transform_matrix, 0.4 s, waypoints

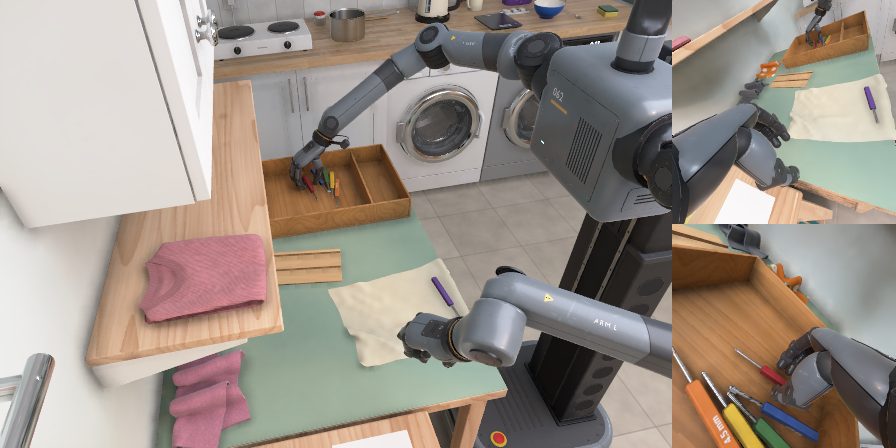R 607 -511 848, 0 0 -100, 98 21 0, 25, tips 17 26 123, 25 67 125, 6 68 125, -14 68 121. L 464 254 981, -14 -11 -98, -67 75 1, 40, tips 17 -19 123, 26 -75 125, 6 -75 125, -13 -40 67. Base. Camera 681 720 1699, -9 -76 -64, -99 16 -5
right matrix: -0.213 0.977 0.004 0.607 0.977 0.213 -0.003 -0.511 -0.003 0.004 -1.000 0.848; gripper: 0.025; thumb: 0.017 0.026 0.123; index: 0.025 0.067 0.125; middle: 0.006 0.068 0.125; ring: -0.014 0.068 0.121
left matrix: -0.734 -0.665 -0.136 0.464 -0.656 0.747 -0.112 0.254 0.177 0.007 -0.984 0.981; gripper: 0.040; thumb: 0.017 -0.019 0.123; index: 0.026 -0.075 0.125; middle: 0.006 -0.075 0.125; ring: -0.013 -0.040 0.067
base: 0.000 0.000 0.000

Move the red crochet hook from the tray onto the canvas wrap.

right matrix: -0.211 0.977 0.005 0.607 0.977 0.211 -0.004 -0.511 -0.005 0.004 -1.000 0.846; gripper: 0.019; thumb: 0.018 0.031 0.122; index: 0.025 0.064 0.124; middle: 0.006 0.066 0.124; ring: -0.014 0.066 0.121
left matrix: -0.733 -0.666 -0.136 0.464 -0.656 0.746 -0.114 0.254 0.178 0.005 -0.984 0.981; thumb: 0.017 -0.018 0.123; ring: -0.013 -0.041 0.066
